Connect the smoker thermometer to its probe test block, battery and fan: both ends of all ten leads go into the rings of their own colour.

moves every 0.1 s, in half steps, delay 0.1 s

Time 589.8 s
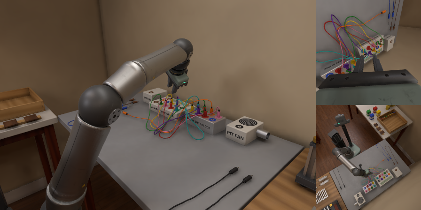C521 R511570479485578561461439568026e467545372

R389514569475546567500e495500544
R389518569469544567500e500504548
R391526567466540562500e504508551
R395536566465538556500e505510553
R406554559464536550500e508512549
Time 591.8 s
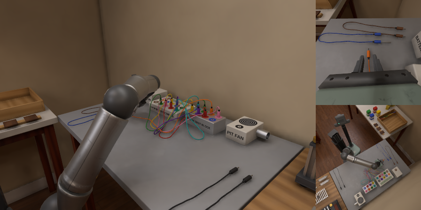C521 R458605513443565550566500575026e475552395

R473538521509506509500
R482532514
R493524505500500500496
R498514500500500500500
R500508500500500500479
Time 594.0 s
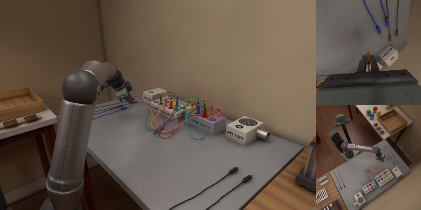C521 R465596513532579552475454585012e449541393

R544478518484426436500
R552476523488418448500
R559476528493416461500
R576472540499430474500
R590472554501448488500
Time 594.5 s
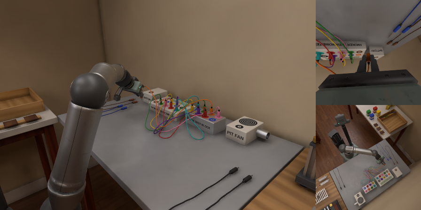C521 R477589519530567568410495544012e460543388

R593484562492472499500
R587496565479492503500
R564518556471500504500
R541542539471500504500
R520546521479500503500
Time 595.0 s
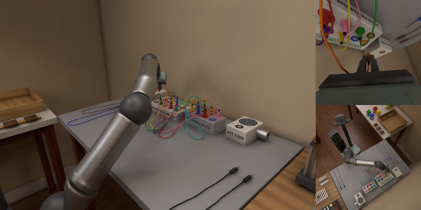C521 R500587534513575565402500521012e483564408

R507538507
R500520500
hold
hold
hold
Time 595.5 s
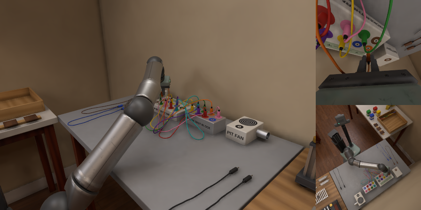C521 R503595537512581558402500521012e484569416

R498504500
R496508500
R498510500
R500512500
R500516498
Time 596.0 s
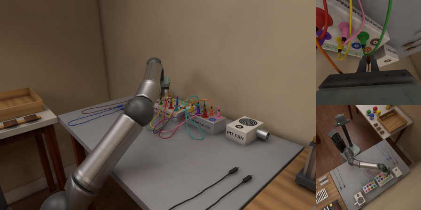C521 R502597537512581558402500521012e484569415

R500520498498500500500
R500528502
R500530504496500501500
R500528504496500501500
R500530504494500503500
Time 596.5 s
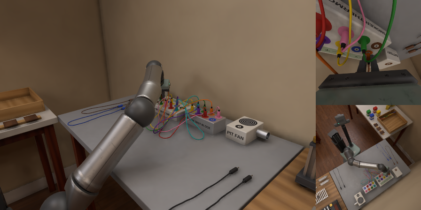C521 R503600536513581557402501521012e485569414

R500524504
R500522504
R500512502498500502500
R498502502500498500500
R498500502
hold
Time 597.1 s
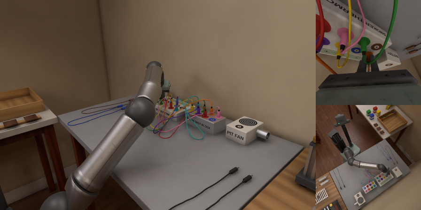C521 R503601536513581557402500521012e485569414

hold
R498500502500500502510
R498500502500500502507
R498500500500500500500
hold
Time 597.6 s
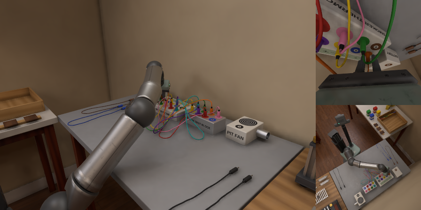C521 R502601537512581557402500521019e485570415

R500494498
R499486494
R496468483
R496450471
R491434457500500500503
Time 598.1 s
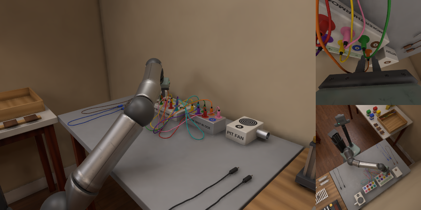C521 R502595534513581557402500521019e485568413

R489422440
R488420438500500500506
R488428450
R492444467
R495462479
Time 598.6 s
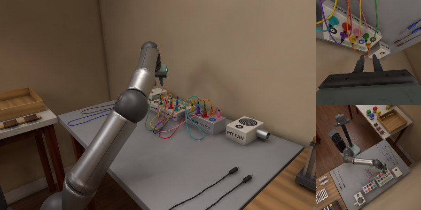C521 R499575520513581557402500521025e481559402

R499482490
hold
R500498500
hold
hold
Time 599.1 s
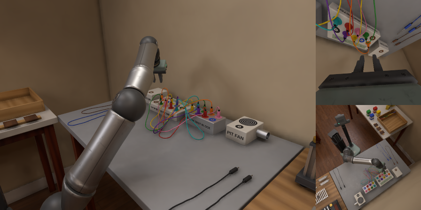C521 R498571518513581557402500521025e479557401

B501504500
B504515500
B509530500
R498502504 B512542500
B514550499
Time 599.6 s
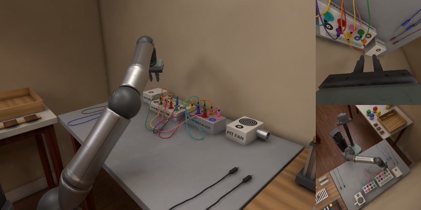C521 R493572525512581557402500521025e475557406

B514551499
B513546500
B510535500
B506521500
hold
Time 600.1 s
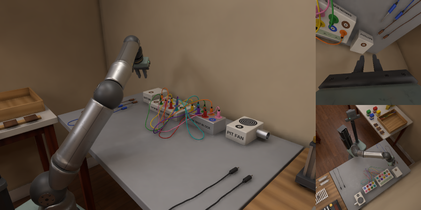C521 R477572544513581557402500521025e458557426

hold
hold
hold
hold
R493500495499494494500
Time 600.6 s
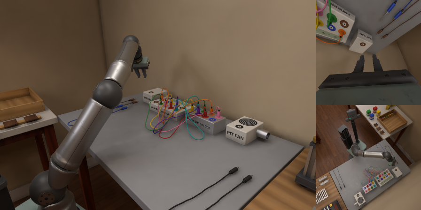C521 R477572544513581557402500521025e457557427

R483502490498486488500
R468502482497474475500
R459506477493462463500
R447504469488448448500
R443506469484438437500
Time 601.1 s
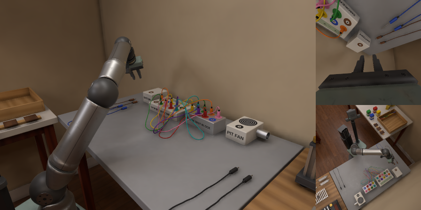C521 R469572540518580557403524497025e455554421

R442504467480432433500
R443506471476432435500
R447508471472434434500
R447508473470434434500e487490488
R449512475466436433500e491494493
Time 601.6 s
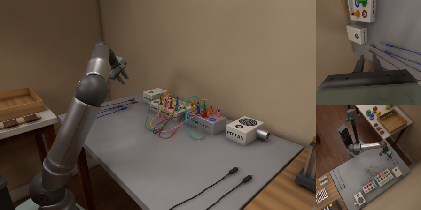C521 R453574531532577556455564437025e450549412

R453522476462436435500
R454534480460436436500
R464546485457438438500
R476562495453440440500e497502522
R490572501453444444500e504508531
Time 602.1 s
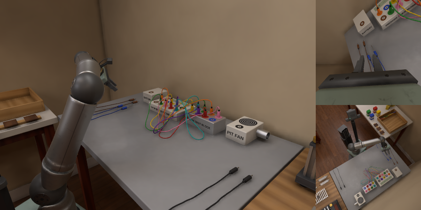C521 R441583526546573550537536414025e447547412

R501574504463458459500
R503566504475472475500
R505550505487486488500
R503532504
R502516502500500500500
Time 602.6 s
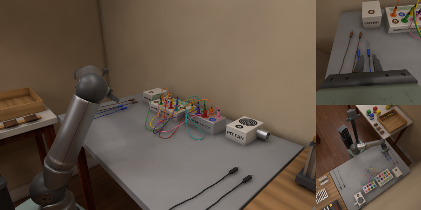C521 R442600527552572546566500425025e448548418

R500506500
hold
hold
R505504505502500498500
R511510509505500495500
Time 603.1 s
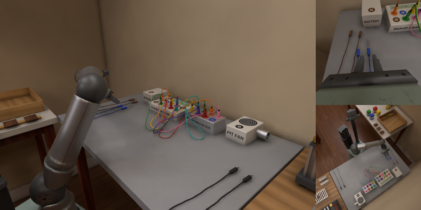C521 R442601528553571546566500425025e448549418

R518520516512500487500
R524526521516500482500e493500511
R527536524512500485500
R524540521507500493500
R514532514504500497500
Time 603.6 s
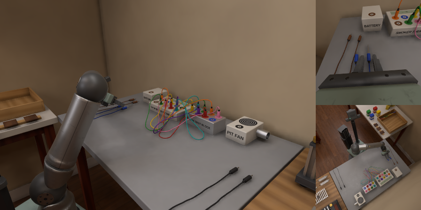C521 R448609533560560552566500425025e447549421

R507522505502500498496
R502514500
R500508500500500500477
hold
hold
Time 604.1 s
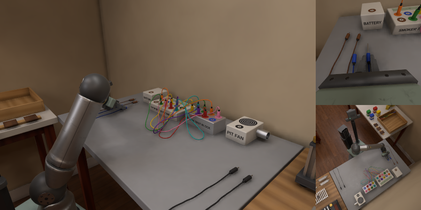C521 R449613534561558553566500425012e448551424

hold
R500500500
R498490498500500504500
R495474493499500508500
R489450489501502520500
R488430482503504537500e526502455
R498412468505508557500e556518440
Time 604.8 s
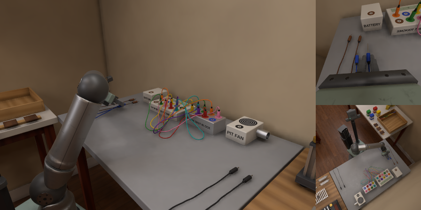C521 R447605532554565553565508424012e448549420

R512402449505512571500e575536433
R537412426506520583500e586554426
R562430411505528589500e586564422
R577446403503540591500e574564421
R581456403501550591500e556558422
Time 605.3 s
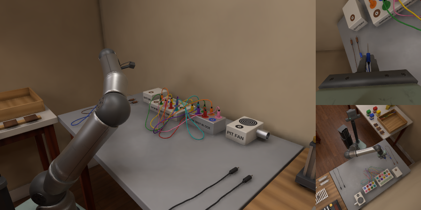C521 R456583514508585553527549417012e467560401

R587464404497558586500e534546422
R589468402494566580500e516532421
R589468404491572571500
R593468405490578563500
R594470409490578551500
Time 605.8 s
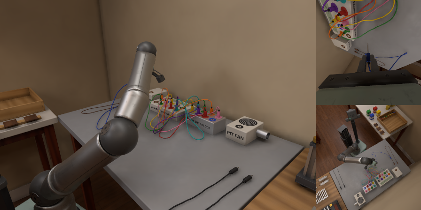C521 R480573487478579557440536428012e475571379

R594472409489578543500
R597474413488576533500e457476458
R601474416491572523500
R608476427502566516500
R613478435513562512500
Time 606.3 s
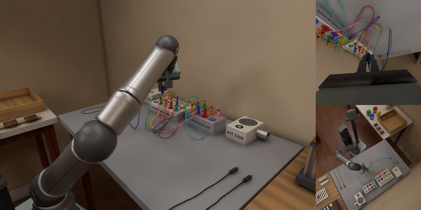C521 R507565463495578562401504486012e464565365

R623482453520554504500
R628486474522542499500
R633494500521524497500
R628504522515508496500
R611534534496502500500
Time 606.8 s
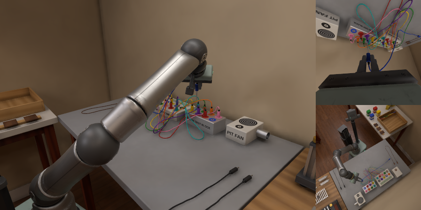C521 R541561455518566573403499524012e465567364

R584560537479500503500
R546578534469500504500
R515582524469500506500
R502562512479498503500
R501542508
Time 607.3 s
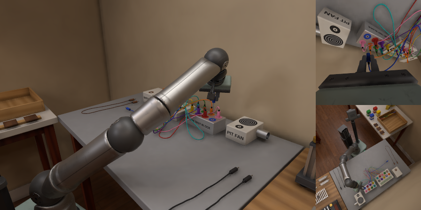C521 R556578462515580559403500525012e478573386

R498520502
hold
hold
hold
R498508500
R498516500
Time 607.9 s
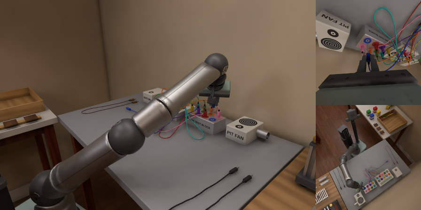C521 R556582462514581557403500524012e479574385

R498516498
R500514500
R500516500
R500520500
R500526500
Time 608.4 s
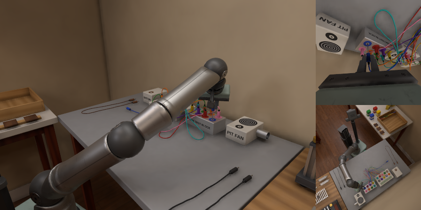C521 R556587462515581557403500524012e479575382

R500532500
R500538500
R500542500498500502500
R500548502494500503500
R501548504492500503500
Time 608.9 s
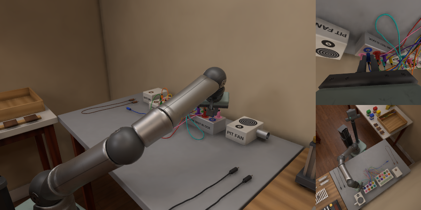C521 R556594462515580558403501524012e479577377

R500534502
R500526502
R500514500498498504500
R500502500
R500500500500500502500
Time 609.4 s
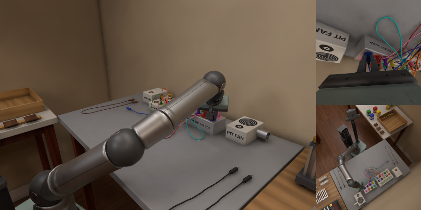C521 R556597462515581557403501525012e479577376

hold
hold
R498498500498500500510
R498498500500500500507
hold
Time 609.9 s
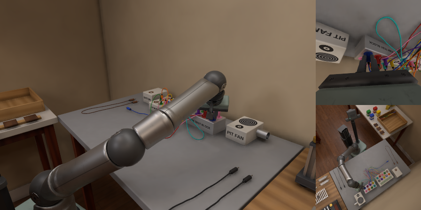C521 R556597462515581557403500525013e479577376

hold
R500498500
R499488494
R498474486
R493448473500502500500
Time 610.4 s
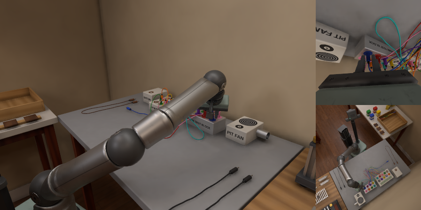C521 R556596462515581557403500525019e479577376

R492430469500504500500
R493432491498506500500
R499452526498506500500
R505494559
R511536572500502500500
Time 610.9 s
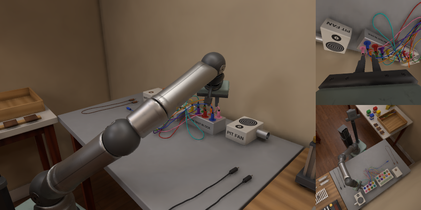C521 R554580459517581556404500528019e476572382

R516564568
R511570554
R510558535
R505536521
R500520512
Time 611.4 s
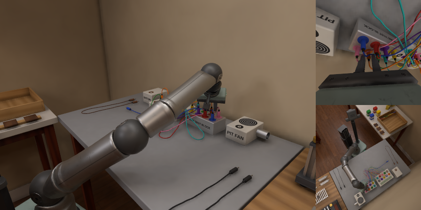C521 R558594474517581556404500529019e481577388

hold
hold
hold
R499510508500500500482
hold
hold
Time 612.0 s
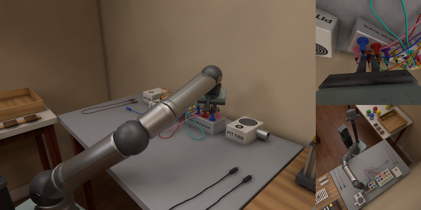C521 R558595475517581556404500529012e482577388

R501510506
R501516506
R501526508498500502500
R503534508496498501500
R503538508494498503500
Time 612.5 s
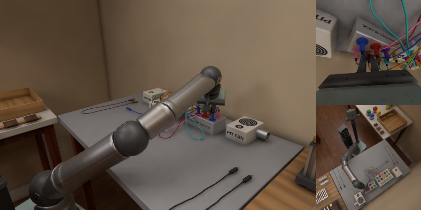C521 R558595475518581556405501530011e481577388

R503542508
hold
R503532508
R501516506498500502500
R501510506
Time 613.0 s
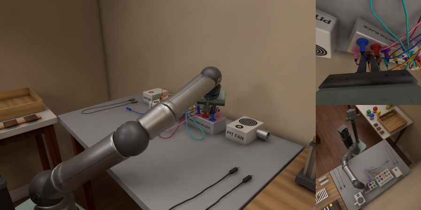C521 R558596475518581556404501529011e482577388

R501508506
hold
hold
R501508506500500500510
R501508506500500500507
hold
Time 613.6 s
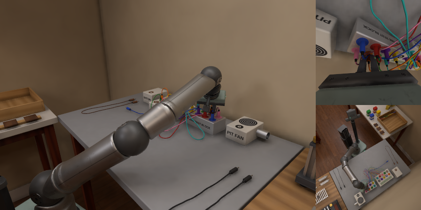C521 R558596475518581556405501530019e482577388

hold
R496500501
R495490495
R490466483
R486436468
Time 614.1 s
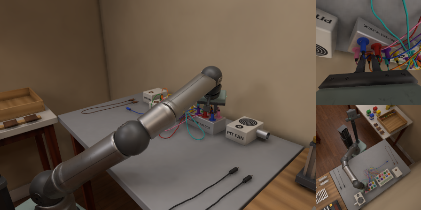C521 R558596475517581556404500529018e481577388

R482410449502502502500
R482400435503506506500
R460408447506514517505
R426430481510524532500
R401458518511534544503
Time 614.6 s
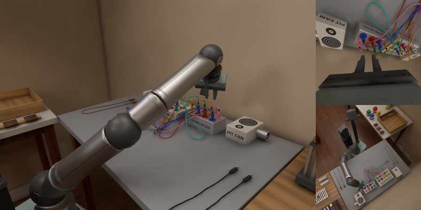C521 R552573463516581557406494535023e475569387

R389482551510540552500
R386500570509544558500
R385506578506546561500
R387508581504548567500
R391510583499550570500
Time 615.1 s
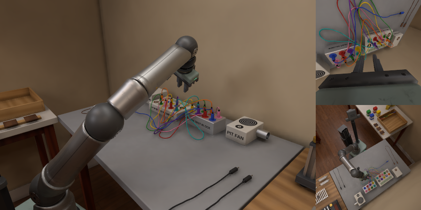C521 R522568476500579561440451563026e465560382

R393512583493550572500
R393514585489550571500
R395516584483548570500
R395518584479546568500
R397526584476544565500
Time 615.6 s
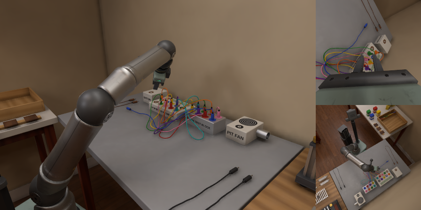C521 R493572499477576561514441579026e458553392

R400534578472542561500
R410552573471538555500
R424574563470534549500
R448588546475528539500
R472588527483518526500
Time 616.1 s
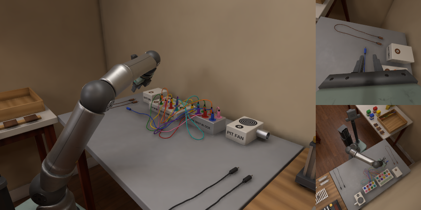C521 R467584520458573554567485573026e456552406

R489574511490510513500
R495550505495504505500
R498528502
hold
hold
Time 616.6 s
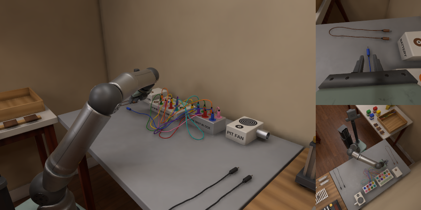C521 R463601524453572551574501567026e460555409

hold
hold
hold
R496506503504500502500
R491512509505500505500
R484520516513498512500
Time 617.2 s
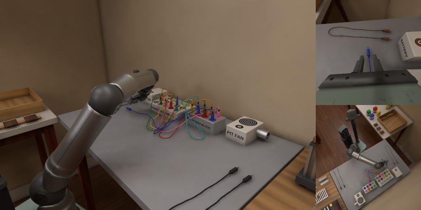C521 R462602525452570553574500567026e461555409

R477528523518498516500
R477536525514498514500
R475538523507498507500
R484532514504500502500
R493524505502500500495
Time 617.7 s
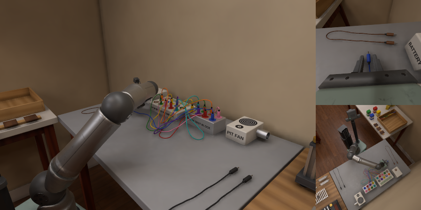C521 R456611531445559558573500569026e469562409

R500514502
R500508502500500500479
hold
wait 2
R500500498
R505492495499500496500
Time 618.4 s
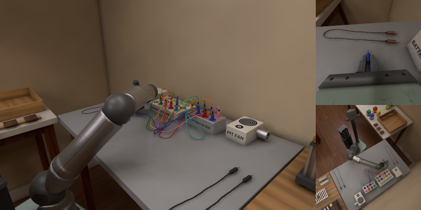C521 R456613531445559559573500569011e470563409

R507478491498500488500
R512462487495498463500
R516452484492494438500
R519446480488484416500
R527442479484476403500
